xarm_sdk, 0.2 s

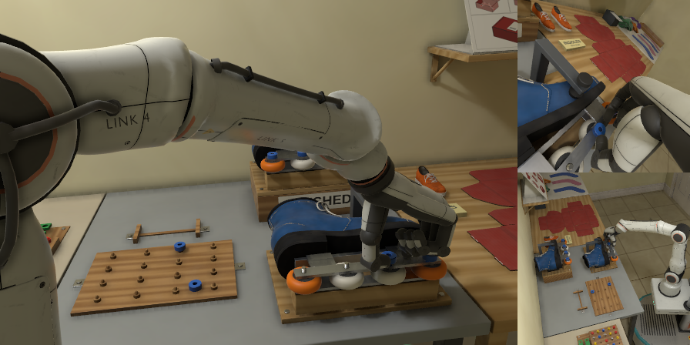R 526 -328 92, 0 1 -100, 57 -83 0, 16, tips 22 39 155, 25 90 156, 9 62 105, -14 57 94, -30 55 85. Base. Camera -110 -239 516, 90 20 -38, 19 -98 -5
arm.set_servo_cartesian([526.3, -327.7, 92.3, -179.7, -0.1, 34.4])
arm.set_gripper_position(98)
arm.move_thumb(21.7, 38.9, 155.3)
arm.move_index(24.8, 89.8, 156.0)
arm.move_middle(8.7, 62.0, 105.0)
arm.move_ring(-13.8, 57.1, 93.9)
arm.move_little(-29.9, 55.2, 84.9)
base.move(0.0, 0.0, 0.0)

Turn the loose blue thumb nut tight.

arm.set_servo_cartesian([539.8, -307.8, 91.5, -180.0, 0.0, 34.4])
arm.set_gripper_position(75)
arm.move_thumb(24.8, 43.3, 153.9)
arm.move_index(24.8, 90.9, 156.0)
arm.move_middle(8.3, 62.3, 105.4)
arm.move_ring(-13.9, 57.2, 94.0)
arm.move_little(-29.6, 55.1, 84.9)
